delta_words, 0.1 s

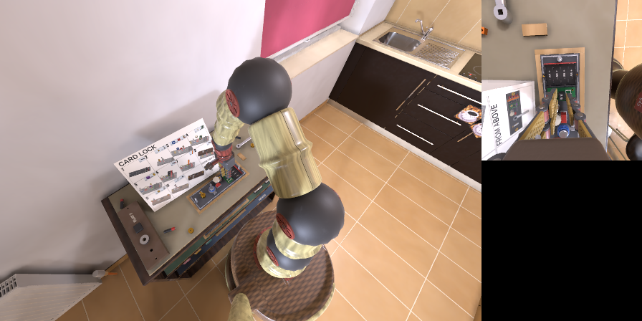R -71 834 448, 0 100 -1, 67 -1 -75, 19. Base. Camera 901, 0 84 54, 100 0 0

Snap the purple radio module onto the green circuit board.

R up 6 away 1 tipaway 0 B500500500
